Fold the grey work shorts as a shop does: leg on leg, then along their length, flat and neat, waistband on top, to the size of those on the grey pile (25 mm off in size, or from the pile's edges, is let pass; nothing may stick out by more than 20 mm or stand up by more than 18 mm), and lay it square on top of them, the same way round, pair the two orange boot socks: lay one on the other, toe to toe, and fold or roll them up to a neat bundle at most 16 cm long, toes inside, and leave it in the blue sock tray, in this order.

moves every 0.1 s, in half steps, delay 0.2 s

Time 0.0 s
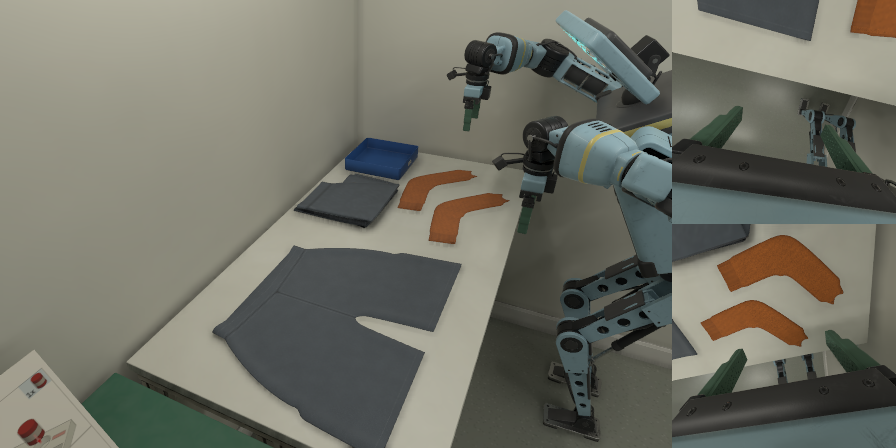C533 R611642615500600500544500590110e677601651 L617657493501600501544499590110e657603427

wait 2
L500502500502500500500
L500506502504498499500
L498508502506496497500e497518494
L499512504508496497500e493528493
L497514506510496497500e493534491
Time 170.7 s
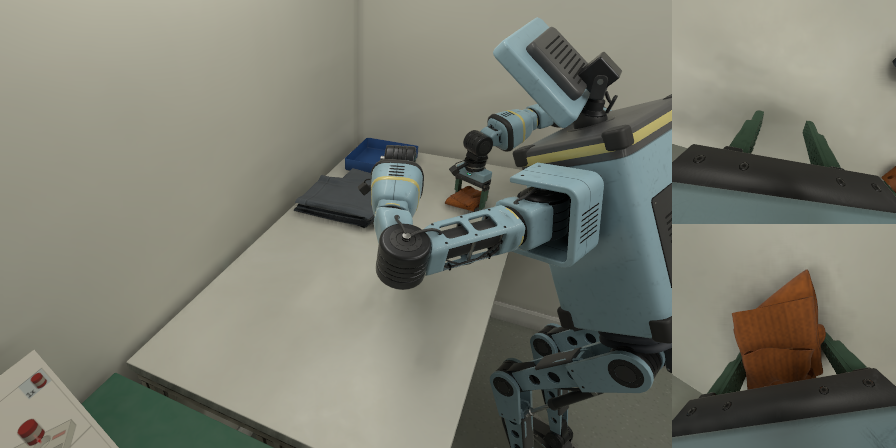C533 R615709603500600500437500578093e687635624 L541677506500600500526500596056e534634430

R502502500500498500492
hold
R500500498
hold
R500502500498500498495
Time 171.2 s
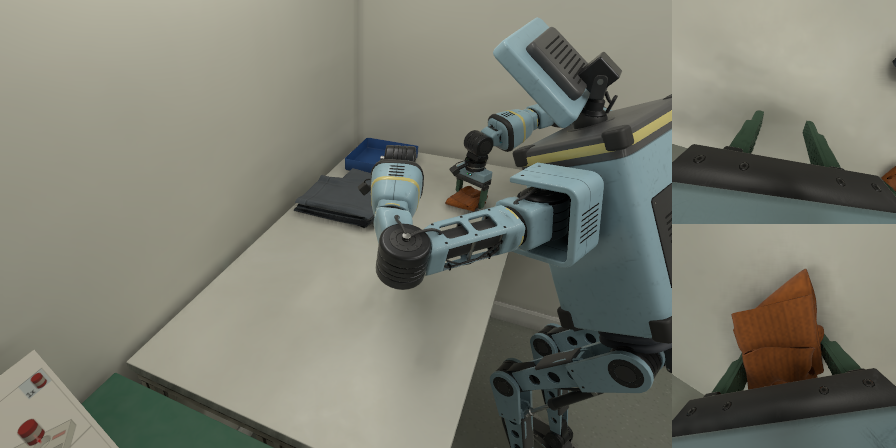C533 R616709603500600500437499578085e687635624 L541677506500600500526500596056e534634430

R500502500
hold
R500502500500500500500
R500502500500500500494
hold
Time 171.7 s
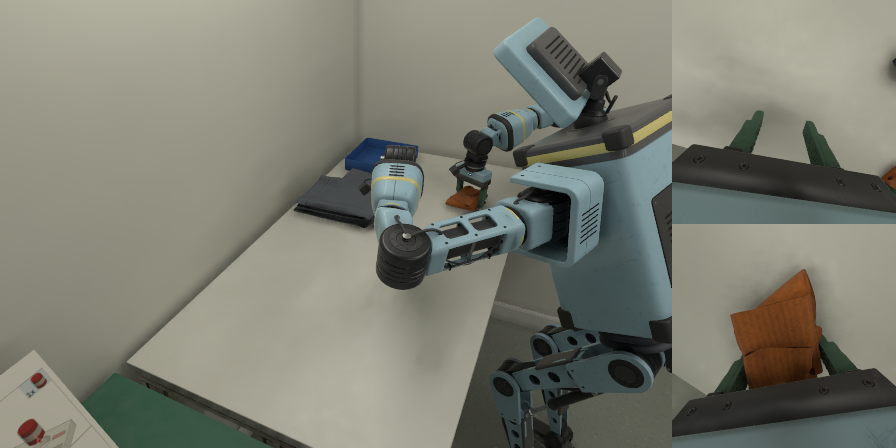C533 R616709603500600500437500578080e687635624 L541677506500600500526500596056e534634430

hold
hold
R500500500500500498493
hold
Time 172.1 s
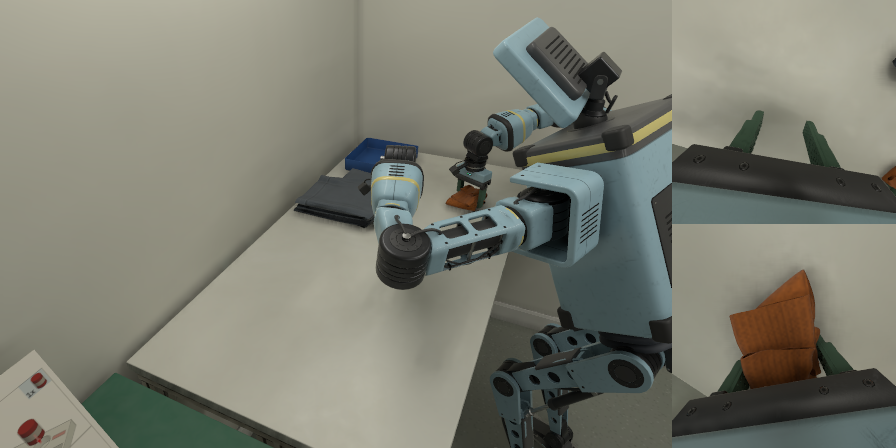C533 R615709603500600500437500578075e687635624 L541677506500600500526500596056e534634430

hold
R500502500
R500502500500500500494
hold
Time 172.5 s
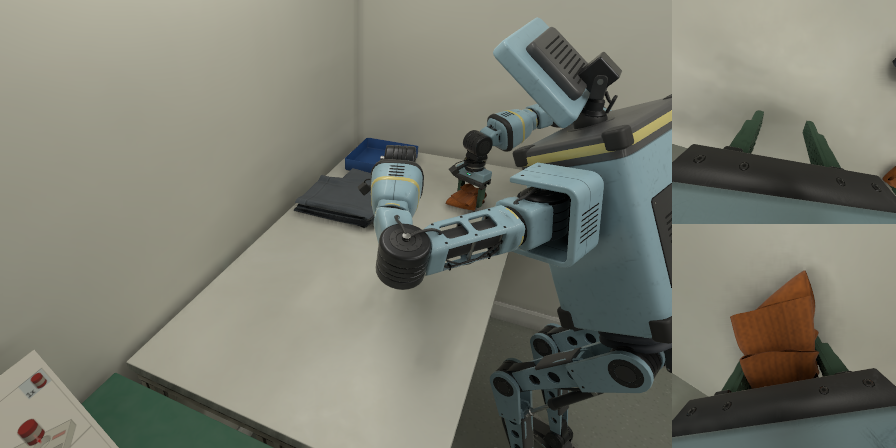C533 R615709603500600500437500578068e687635624 L541677506500600500526500596056e534634430

hold
hold
R502502498498500500494
hold
hold
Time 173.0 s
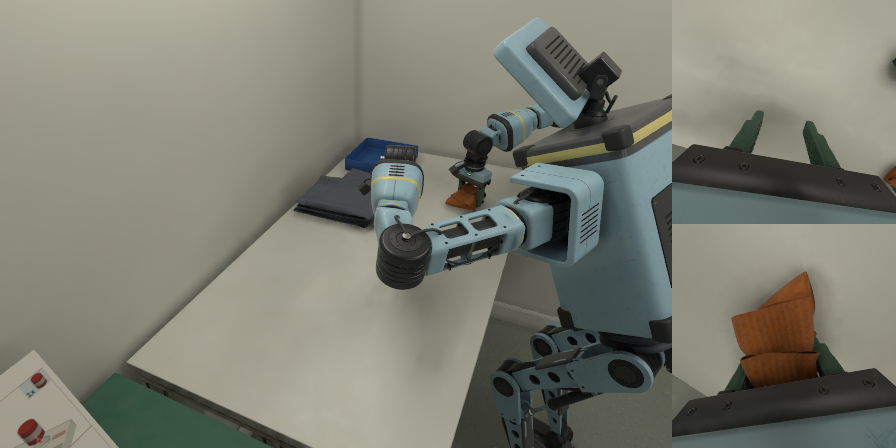C533 R615709603500600500437500578058e687635624 L541677506500600500526500596056e534634430

hold
R502500500500500498493
R502502500
R500502500
hold
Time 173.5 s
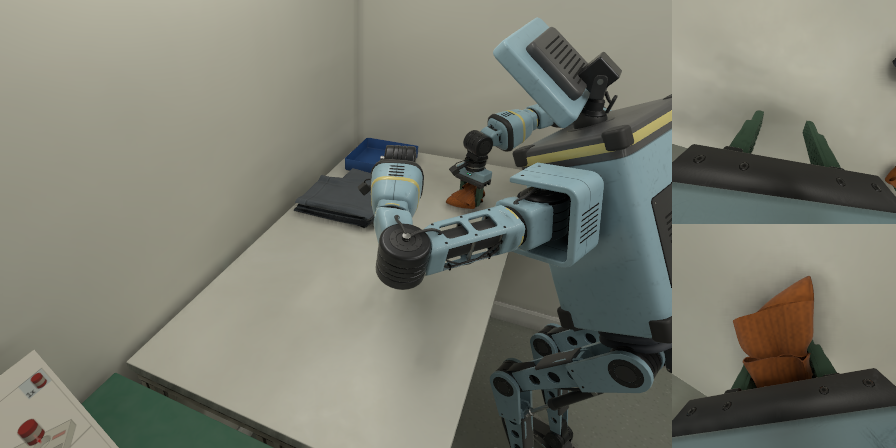C533 R616709603500600500437500578051e687635624 L541677506500600500526500596056e534634430

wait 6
R500500500500500500495
hold
hold
hold
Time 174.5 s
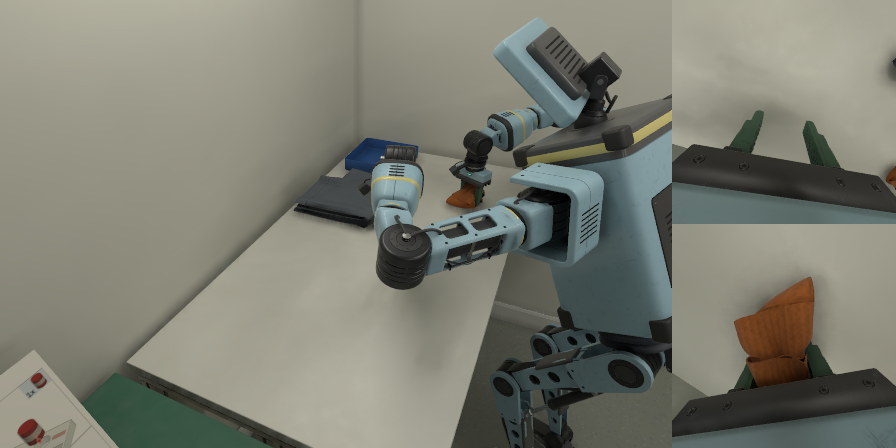C533 R616709603500600500437500578047e687635624 L541677506500600500526500596056e534634430

R500500500500500500494
hold
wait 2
R500502500500500500496
hold
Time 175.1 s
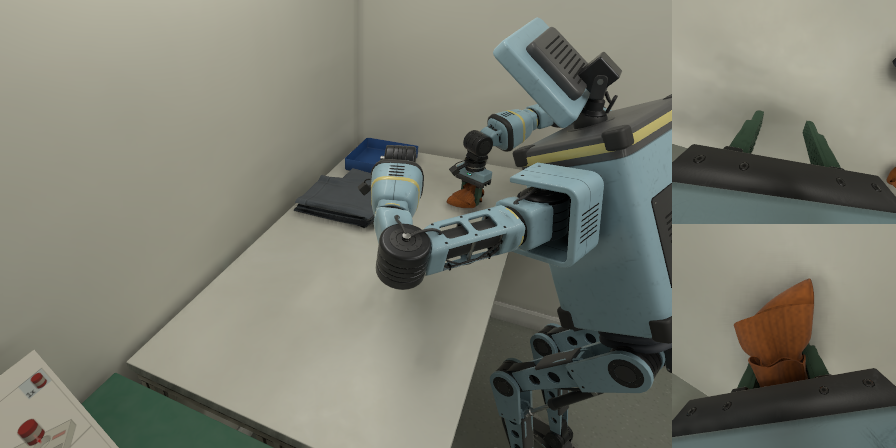C533 R616709603500600500437500578041e687635624 L541677506500600500526500596056e534634430

hold
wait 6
R500496500
R500490500
R500482500
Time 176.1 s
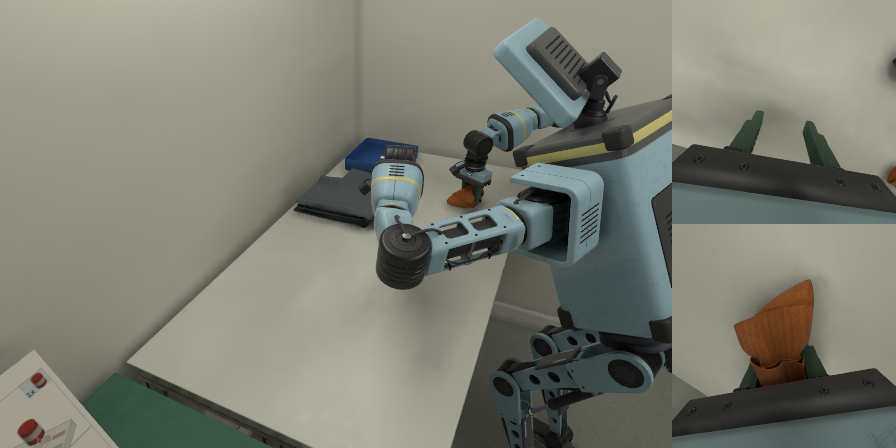C533 R616709603500600500437500578038e687635624 L541677506500600500526500596056e534634430

R500474500
R498470500
R498470500
R500470500
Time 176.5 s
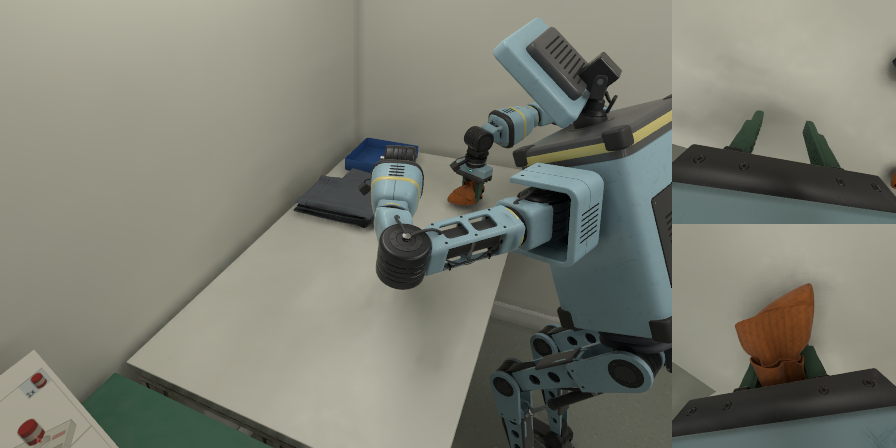C533 R616703603500600500437500578038e688633624 L541677506500600500526500596056e534634430

R500472500
R500480500
R500486500
hold
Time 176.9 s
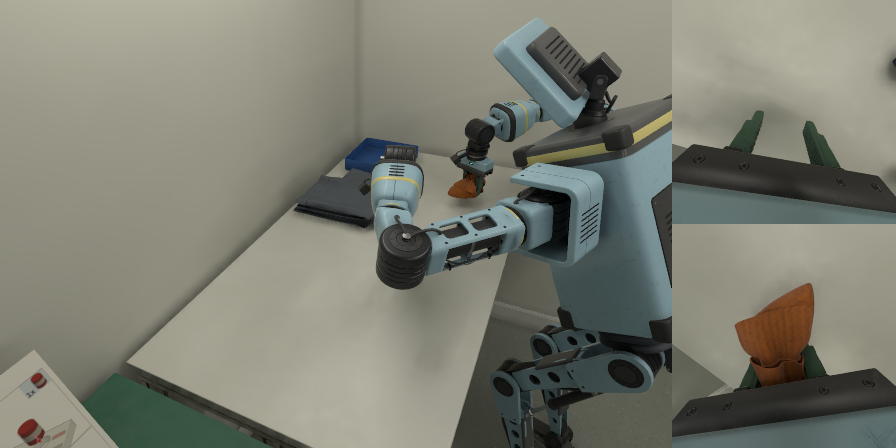C533 R615698603500600500437500578038e688630624 L541677506500600500526500596056e534634430

hold
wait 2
R501490506
R500478512498500500497
R499462520
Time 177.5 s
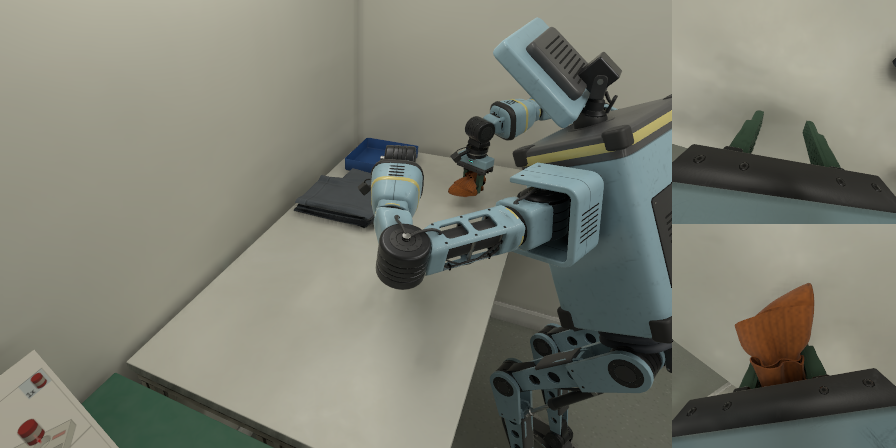C533 R616697603500600500437500578038e689630624 L541677506500600500526500596056e534634430

R500452528500500500497e510472501
R499452536
R500458542
R500466546
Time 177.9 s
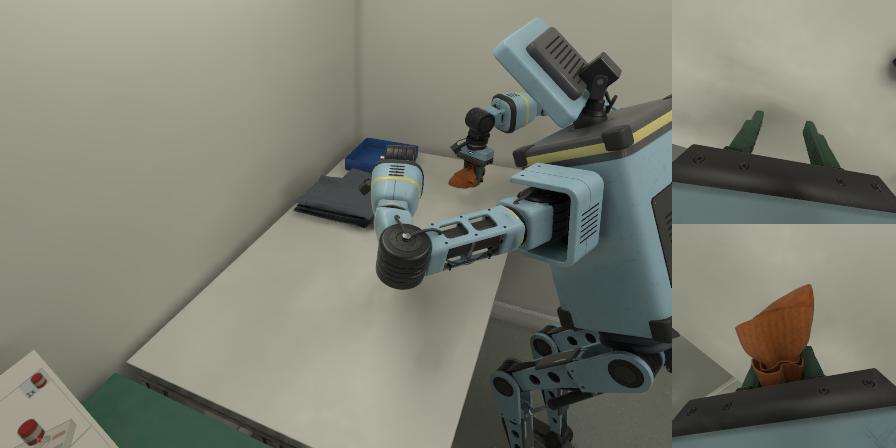C533 R615688608500600500437500578034e691625625 L541677506500600500526500596056e534635430

R499474553
R497478555
R496480559
R496482563
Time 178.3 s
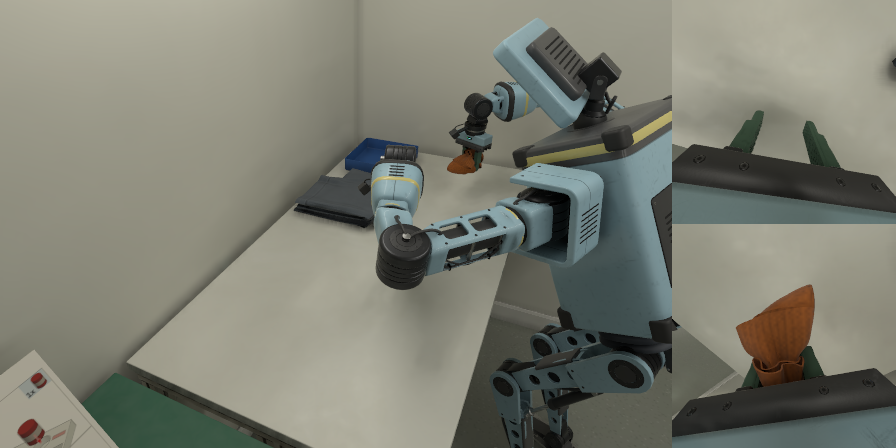C533 R615681619500600499437500578034e692623625 L541677506500600500526500596056e534634430

R497486567e496494499
R497490569e490494497 Le500500500
R497494567e490500497
R495494551e488498498 Le502494498
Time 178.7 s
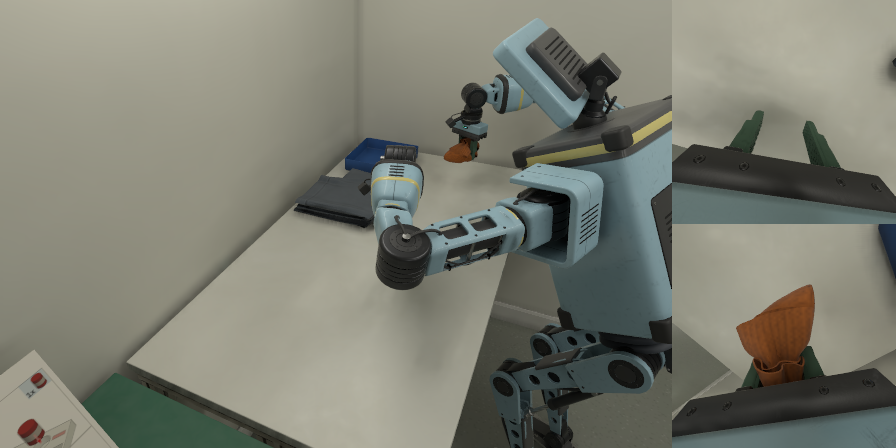C533 R615678633500600499437501578034e691623624 L541677506500600500526500596056e534635430

R498502533
R498494516
hold
R500500502
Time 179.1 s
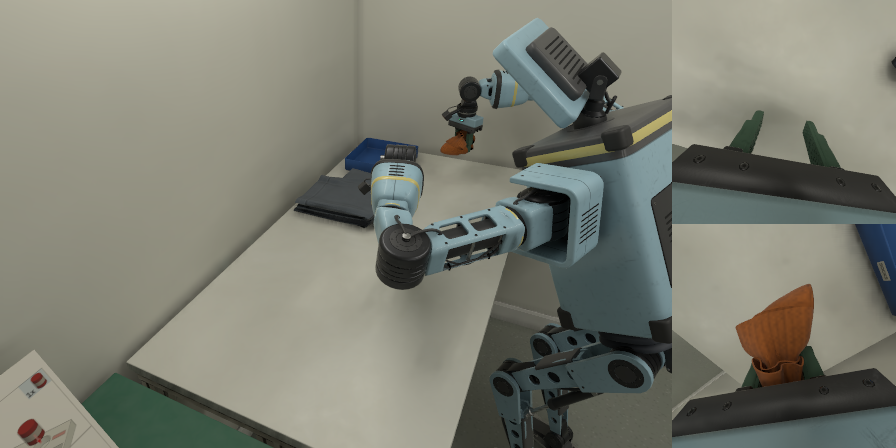C533 R614677643500600499437500578034e688623624 L541677506500600500526500596056e534634430

hold
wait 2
B501500502
B503499505
B504498507
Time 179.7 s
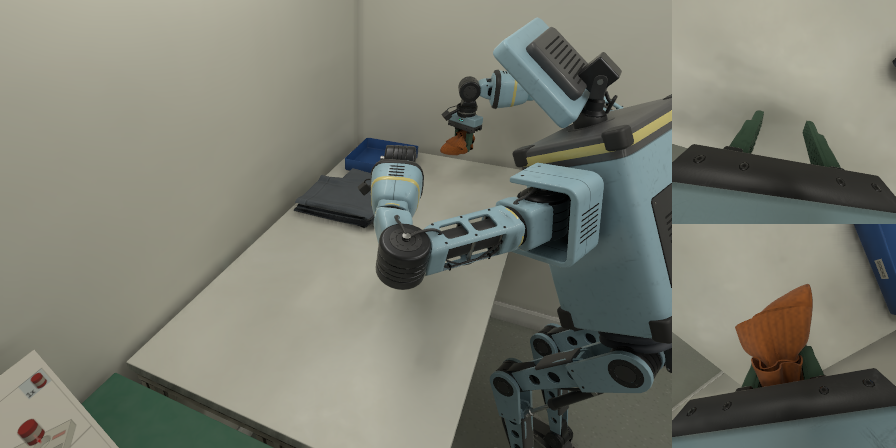C533 R614677643500600500437500578034e688623624 L541677506500600500526500596056e534634430

B505498509
B507497512
B508497514
B508497515
